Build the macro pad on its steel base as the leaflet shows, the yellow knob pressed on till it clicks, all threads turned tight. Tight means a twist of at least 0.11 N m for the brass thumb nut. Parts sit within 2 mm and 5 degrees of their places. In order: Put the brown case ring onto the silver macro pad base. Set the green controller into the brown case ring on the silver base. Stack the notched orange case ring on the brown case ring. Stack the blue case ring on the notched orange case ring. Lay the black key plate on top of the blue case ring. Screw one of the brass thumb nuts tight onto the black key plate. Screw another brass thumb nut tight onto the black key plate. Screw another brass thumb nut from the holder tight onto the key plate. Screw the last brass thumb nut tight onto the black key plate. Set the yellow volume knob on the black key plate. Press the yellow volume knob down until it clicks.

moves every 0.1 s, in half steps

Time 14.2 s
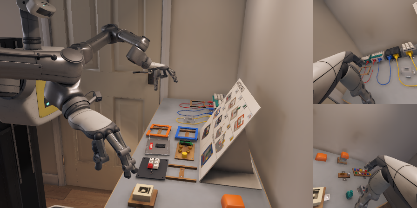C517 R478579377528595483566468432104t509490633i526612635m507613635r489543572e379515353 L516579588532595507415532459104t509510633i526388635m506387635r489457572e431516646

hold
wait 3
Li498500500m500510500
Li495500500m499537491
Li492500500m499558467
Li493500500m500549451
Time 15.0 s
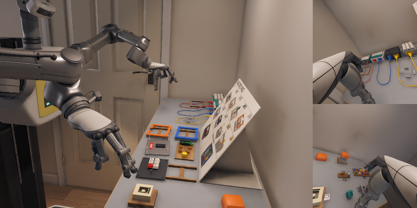C517 R478579377528595483566468432104t509490633i526612635m507613635r489543572e379515353 L516579588532595507415532459086t509510633i521388635m505428623r489457572e431516646

Lm501525461
Lm501506482
Lm501502493
Lm500500495
Lm500500496
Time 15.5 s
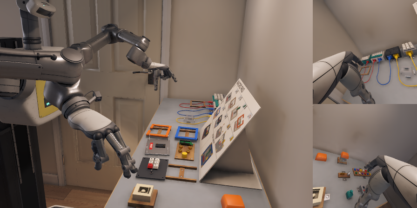C517 R478579377528595483566468432104t509490633i526612635m507613635r489543572e379515353 L516579588532595507415532459074t509510633i517388634m507453582r489457572e431516646

hold
L502500504t501496501i500507502
L512502519502502499500t501493501i499511502
L528506538506504498500t502490501i500512501
L547510558508508499500t502490500i500511500
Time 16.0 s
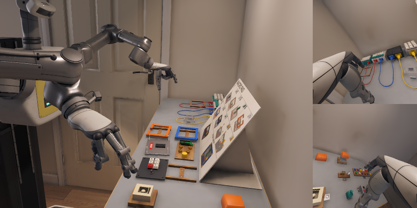C517 R478579377528595483566468432104t509490633i526612635m507613635r489543572e379515353 L520580593532594509414533461058t510501634i516401636m507453580r489457572e430516646

L562514572508510499500t502491500i500509497
L567514581510512498500t502491497i500509494
L569514584510512498500t502491494i500509491
L569514584509510496500t502490491i500509491
L569514584507508497500t502490491i500509494e516502496
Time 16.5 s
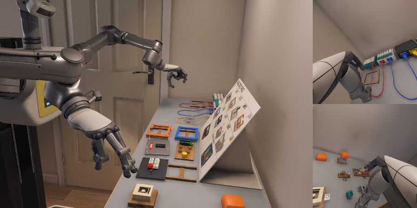C517 R478579377528595483566468432104t509490633i526612635m507613635r489543572e379515353 L537584614534593513411536472034t513485627i516417625m507453580r489457572e428518647

L569514584506508498500t502490494i501510497
L571514584506508498500t502491497i501510499
L568524583506506498500i501505500
L563534576506506498500t501496500i501504500
L551554561506506498500t500497500i500502500
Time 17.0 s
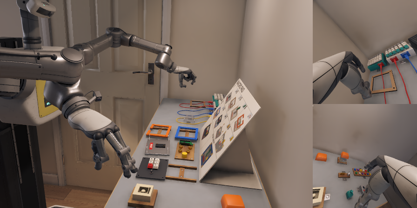C517 R478579377528595483566468432104t509490633i526612635m507613635r489543572e379515353 L555591634534593515409537480018t516474622i518428624m507453580r489457572e435520645

L535568544506506498500t501497500
R497498499 L518562523506506498500t500499500i500501500
L507544508t500496499i501506498m500500499r500499498
L500522500t500498500i500501500m500500501r500499500
Lt500497500i500502500m500501500
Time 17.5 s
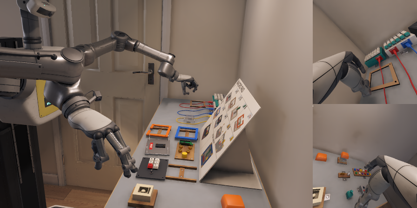C517 R478579377528595482566468432104t509490633i526612635m507613635r489543572e379515353 L559603639536592517409538484012t516470622i518431623m507453580r489456571e442526644

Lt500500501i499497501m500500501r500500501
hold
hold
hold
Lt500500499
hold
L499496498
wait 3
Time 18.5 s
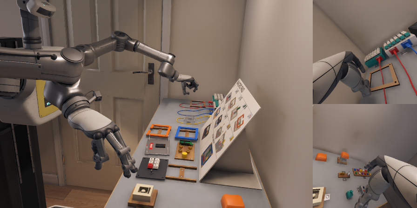C517 R478579377528595483566468432104t509490633i526612635m507613635r489543572e379515353 L559603639536592517409538484013t516470622i518428624m507453580r489456572e442526644

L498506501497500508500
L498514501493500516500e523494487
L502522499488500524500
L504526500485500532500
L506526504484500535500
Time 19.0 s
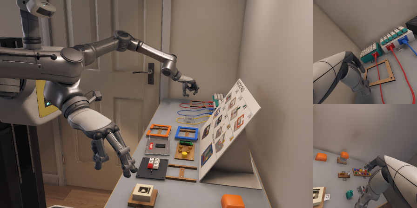C517 R478579377528595483566468432104t509490633i526612635m507613635r489543572e379515353 L559608639520597510404522481013t516470622i518428624m507453580r489456572e447526641

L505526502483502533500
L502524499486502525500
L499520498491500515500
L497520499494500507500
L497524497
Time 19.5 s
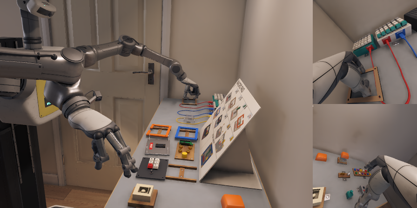C517 R478579377528595483566468432104t509490633i526612635m507613635r489543572e379515353 L559615639501600500402501480013t516470622i518428624m507453580r489456572e453532639

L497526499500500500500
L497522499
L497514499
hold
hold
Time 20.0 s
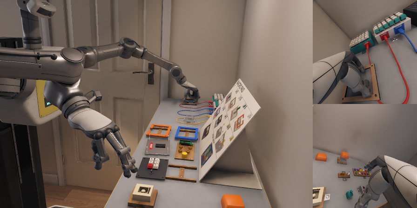C517 R478579377528595483566468432104t509490633i526612635m507613635r489543572e379515353 L559620639500600500402500480013t516470622i518428624m507453580r489456572e454535638

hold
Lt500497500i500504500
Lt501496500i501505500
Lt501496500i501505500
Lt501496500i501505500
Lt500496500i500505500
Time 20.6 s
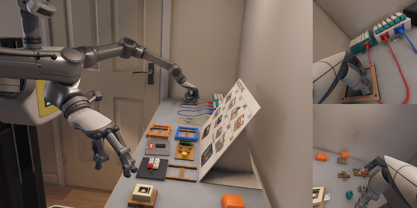C517 R478579377528595483566468432104t509490633i526612635m507613635r489543572e379515353 L559620639500600500402500480005t517465622i519435624m507453580r489456572e454535638

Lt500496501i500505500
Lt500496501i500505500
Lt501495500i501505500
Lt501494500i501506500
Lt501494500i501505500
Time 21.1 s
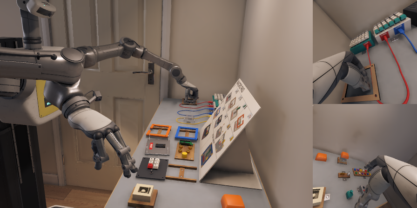C517 R478579377528595483566468432104t509490633i526612635m507613635r489543572e379515353 L559620639500600500402500480000t518458623i520442624m507453580r489456572e454535638

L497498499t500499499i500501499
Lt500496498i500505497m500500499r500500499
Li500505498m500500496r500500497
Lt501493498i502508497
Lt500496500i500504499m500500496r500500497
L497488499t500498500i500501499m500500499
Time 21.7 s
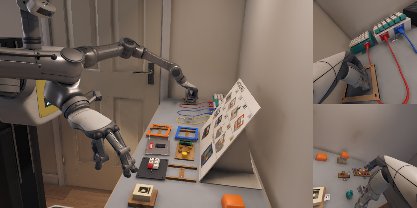C517 R478579377528595483566468432104t509490633i526612635m507613635r489543572e379515353 L559620639500600500402500480000t518456623i520444624m507453576r489456568e454535638

L497474499t499505500i499494500m500500501r500500501
L491464504t498512500i499487500m500500502r500500503
L479464511t498513500i498485500m500500502r500501504
L466472522m500500502
L454486530m500500502r500500501
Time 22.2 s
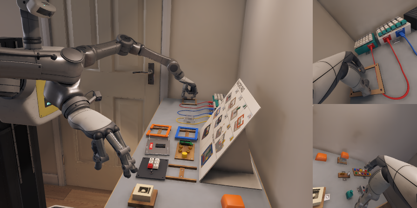C517 R478579377528595483566468432104t509490633i526612635m507613635r489543572e379515353 L554613642501600500402501480013t516469623i518428624m507453579r489457572e450531641

L450496531i500499500m500500502
L455500527i500501500
L469500519499498503500
hold
L496498500500500500500
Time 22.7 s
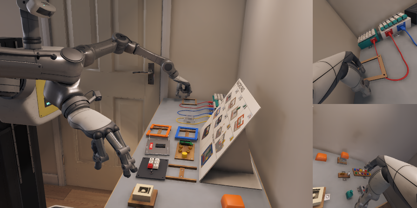C517 R478578377528595482566468432104t509490633i526612635m507613635r489543572e379515353 L547613647500600500402500480013t516470623i518429624m507453580r489457572e442529645

hold
hold
hold
L497506499
L497516499
L497522499
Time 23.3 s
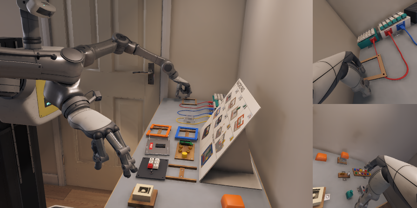C517 R478579377528595483566468432104t509490633i526612635m507613635r489543572e379515353 L546615647500600500402500480013t516470623i518429624m507453580r489457572e442530645

L499520498500498500500
L499516498
L498514501
L496508502500500500500
L497502499
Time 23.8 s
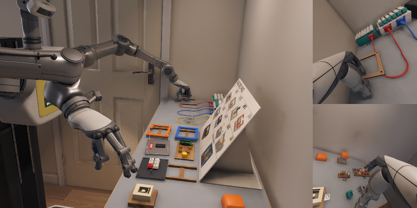C517 R478579377528595483566468432104t509490633i526612635m507613635r489543572e379515353 L547619647500600500402500479013t516470623i518429624m507453580r489457572e444532644

hold
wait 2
Lt500497500i500502500
Lt501494500i501506500
hold
Lt501494500i501506500
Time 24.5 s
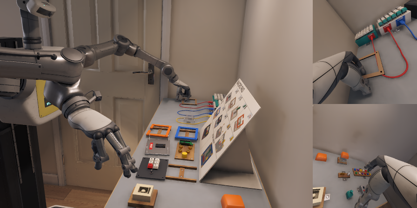C517 R478579377528595482566468432104t509490633i526612635m507613635r489543572e379515353 L547619647500600500402500479006t517465623i518433624m507453580r489457572e444532644

Lt501494500i500506500
Lt501494500i500506500
Lt501494500i501506500
Lt500498499i500502499
L498500501t500495497i501506496m500500499r500500499
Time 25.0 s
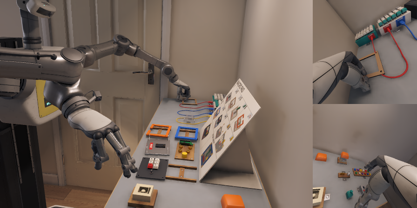C517 R478579377528595483566468432104t509490633i526612635m507613635r489543572e379515353 L547619647500600500402500479000t518460623i519438625m507453580r489457572e444532644

Lt501491496i502509494m500500496r500500497
Lt501489496i502511495
Lt501489496i502510495m500500497r500500497
L497500499t501489496m500500497r500500497
Lt501490496m500500497r500500497
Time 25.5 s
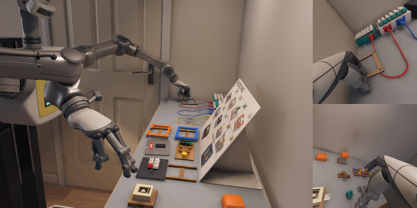C517 R478579377528595483566468432104t509490633i526612635m507613635r489543572e379515353 L547619647500600500402500479000t518459622i519438624m507453575r489456567e444532644

hold
Lt501490496m500500497r500499497
hold
Lt501490496m500500497r500499497
hold
Lt501490496m500499497r500499498
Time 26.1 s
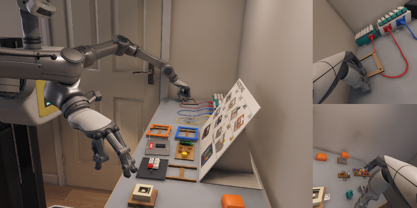C517 R478579377528595483566468432104t509490633i526612635m507613635r489543572e379515353 L547619647500600500402500479000t518459622i519438624m507453570r489455562e444532644

hold
L497496499
L497490499t501490496m500499499r500499499
L497482499
L497478499
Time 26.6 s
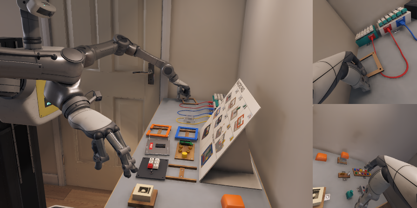C517 R478579377527595482566468432104t509490633i526612635m507613635r489543572e379515353 L547618647500600500402500479000t518459622i519439624m507451567r489454561e443531644

L497476499
L497476499
L499476498
L499484498
hold
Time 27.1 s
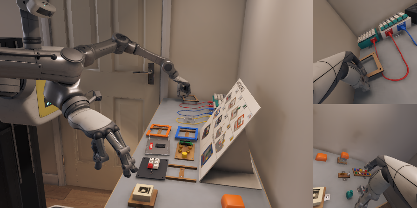C517 R478578377528595482566468432104t509490633i526612635m507613635r489543572e379515353 L547613647500600500402500479000t518459622i519439624m507451567r489454560e442529645

hold
L497474499
L496446495500502500500
L492416486
L489400472
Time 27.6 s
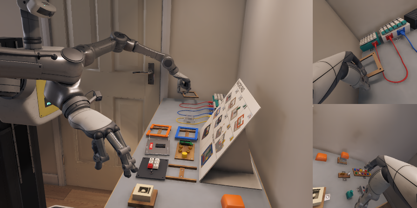C517 R478579377527595482566468432104t509490633i526612635m507613635r489543572e379515353 L546604646500600500402500480000t518459622i519439624m507451567r489454560e439526645

L483406447500502500500
L476426424
L470456404500502500500
L465480393498502501500
L463496388498504501500
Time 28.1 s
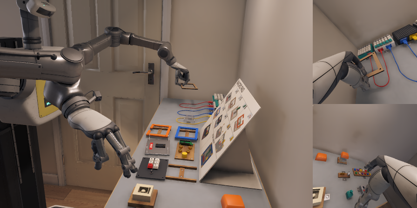C517 R478579377527595482566468432104t509490633i526612635m507613635r489543572e379515353 L540589627501600500402501481000t518459622i519439624m507451567r489454560e433519646

L462498386
L462500386e517486489
L462498386498502501500
L463498388
L463498388500504500500
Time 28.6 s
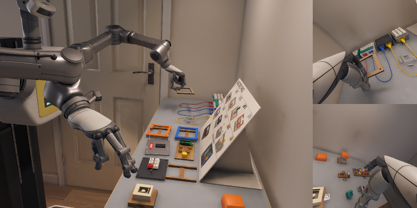C517 R478579377527595482566468432104t509490633i526612635m507613635r489543572e379515353 L531589598501600499401501483000t518459622i519439624m507451567r489454560e437517644

L464498389
L463498388
L463498388498502501500
L463498388e561490460
L464498389498502501500e567488451
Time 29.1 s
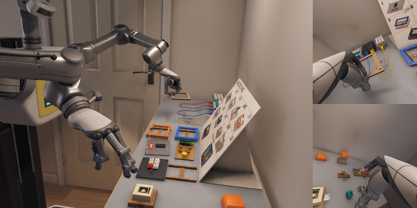C517 R478579377527595482566468432104t509490633i526612635m507613635r489543572e379515353 L522589570501600499401501485000t518459622i519439624m507451567r489454560e449515637

L463498388500504500500e572488443
L464500389
L462500390
L464498389498502501500
L464498389
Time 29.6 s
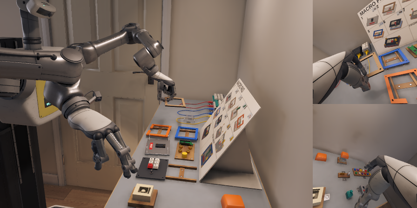C517 R478579377527595482566468432104t509490633i526612635m507613635r489543572e379515353 L513589541502600499401501487000t518459622i519439624m507451567r489454560e467513620

L462498390498504501500e570492401
L462498390
L462498390499504498500
L464500389
L465498391
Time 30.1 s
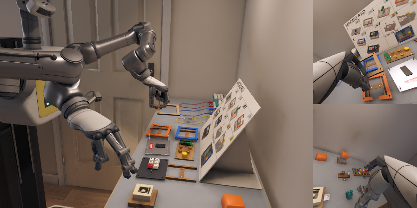C517 R478579377527595483566468432104t509490633i526612635m507613635r489543572e379515353 L504589512502600498401502489000t518459622i519439624m507451567r489454560e484512593

L465500391498502501500
L463510394
L466526401497502499500
L473554423499502498500
L482578449499504498500
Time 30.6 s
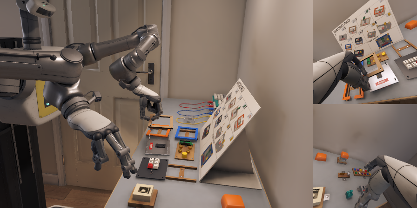C517 R478579376528595483566468432104t509490633i526612635m507613635r489543572e379515353 L496595486502600498400502490000t518459622i519439624m507451567r489454560e491516564

L490574476e512544454
L494554496
L497526503
L497510503
hold
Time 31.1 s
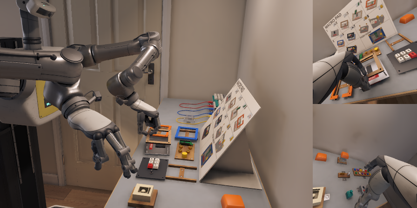C517 R478579377528595483566468432104t509490633i526612635m507613635r489543572e379515353 L495607483503600498400502492000t518459622i519439624m507451567r489454560e493523558

hold
hold
hold
L500498504
L500498506
hold
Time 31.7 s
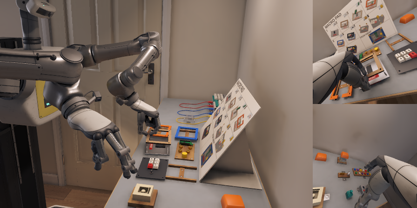C517 R478579377528595483566468432104t509490633i526612635m507613635r489543572e379515353 L495607483503600498400502492000t518459622i519439624m507451567r489454560e493523558

L497498503
hold
hold
L495504498497500497500
L491510495493500494500
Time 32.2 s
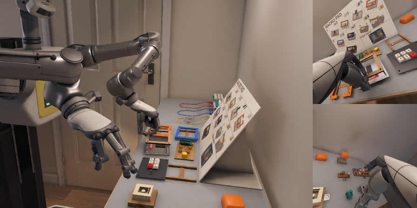C517 R478579377528595483566468432104t509490633i526612635m507613635r489543572e379515353 L495608483504600496400503492000t518459622i519439624m507451567r489454560e493523558

L490514496494500496500
L493512499
L496510502
L499510503
L499510503
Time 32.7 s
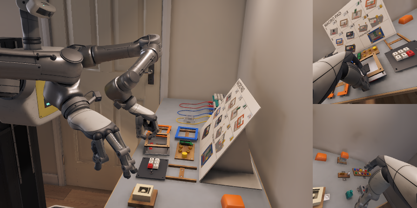C517 R478579377528595483566468432104t509490633i526612635m507613635r489543572e379515353 L494611482505600494400504492000t518459622i519439624m507451567r489454560e494526557

L499510503
hold
hold
hold
L498498501
hold
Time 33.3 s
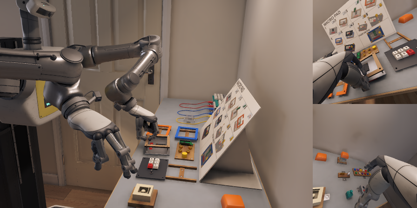C517 R478579377528595483566468432104t509490633i526612635m507613635r489543572e379515353 L494612482505600494400504492000t518459622i519438624m507451567r489454560e494527556

L498498501500498500500
L499498503
L497498503
hold
Lt503490497
L494498502500502500500t503491497
L496498500t503491496
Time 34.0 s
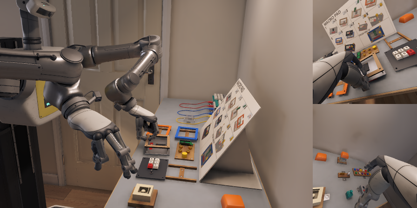C517 R478579377528595483566468432104t509490633i526612635m507613635r489543572e379515353 L494612482505600495401504491000t518459623i519438624m507451567r489454560e494527556

Lt503491496
L498498501t503491496
L499498503t503491496
L499504503t503491496
L499512503t503491497i501511494
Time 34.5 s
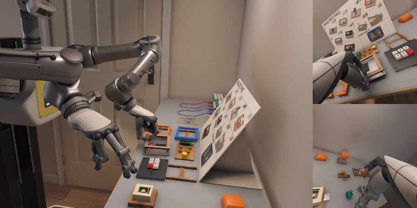C517 R478579377528595483566468432104t509490633i526612635m507613635r489543572e379515353 L494612482505600495400504492000t518458622i519438625m507451567r489454560e494527556

L499516503t503491496
L499514503t504491496
L496512502t503491496
L496512502t503493497i502508496
Lt501498499i501503499
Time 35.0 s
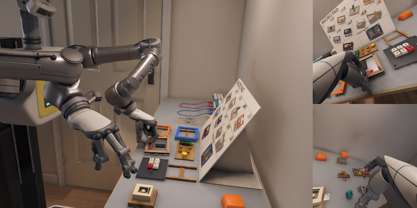C517 R478579377528595483566468432104t509490633i526612635m507613635r489543572e379515353 L494616482505600495400504492000t518459623i519438624m507451567r489454560e494530555

L497504503t500501500i500499500
hold
Lt500502500
Lt500502500i500499500
Lt499503500i499497500
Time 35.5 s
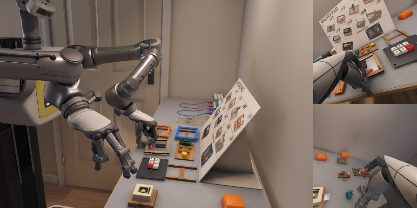C517 R478579377528595483566468432104t509490633i526612635m507613635r489543572e379515353 L494617482505600495400504492001t518461622i519436624m507451567r489454560e494530555

Lt499506500i499495500m500501504r500501503
Lm500502507r500501506
Li500498499m500502508r500501506
Li500500499m500501507r500501506
Lm500500505r500502505
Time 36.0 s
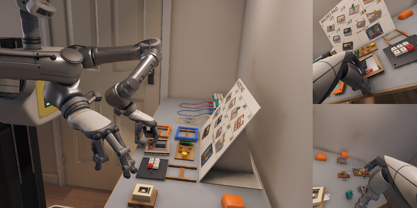C517 R478579377528595483566468432104t509490633i526612635m507613635r489543572e379515353 L494617482505600495400504492007t517466622i518432624m507454577r489455568e494530555

hold
Lm500499502
Lr500500501
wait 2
R507500523502504499500t501505501i500496501m500497500 L499480503
R517502547506510498500t501509501i500493501m500493500 L499462503
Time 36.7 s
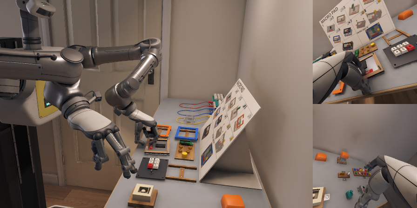C517 R478579377528595483566468432104t509490633i526612635m507613635r489543572e381515353 L494617482505600495400504492008t517466622i518432624m507453580r489457571e494530556

R531504576510516494500t502511500i500490500m500490500 L499446503499498498500
R539504592512520493500t502510500i500490500m500489500 L500436504501496497500
R544506603515522494500t502509500i500491499m500489500 L502416514502492495500
R545506605515522494500t502509500i500491500m500490500e647506544 L503402529501492493500
R543506606515522494500t502510500i500490500m500490500e641506555 L507408553501492493500
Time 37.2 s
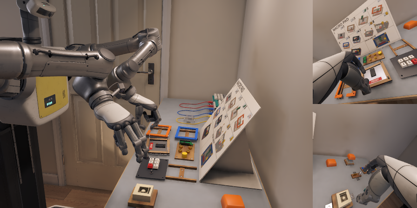C517 R489581400530595489551474418071t512508634i526595635m506595635r489543572e412517359 L495598485508600496401508487008t517466622i518432624m507453580r489457571e492517559

R543506606515522494500t502511500i500490500m500490500 L512426577503490492500
R545506605516522496500t502510500i500489500m500489500 L516454597504490494500
R545508605516522496500t502509500i500489500m500489500e614508579 L519476607504490494500
R545508605516522496500t501508500i500495500m500495500e604486592 L519490611504490494500
R543508606516522496500t500502500i500495500m500495500e592464605 L520490613501490493500
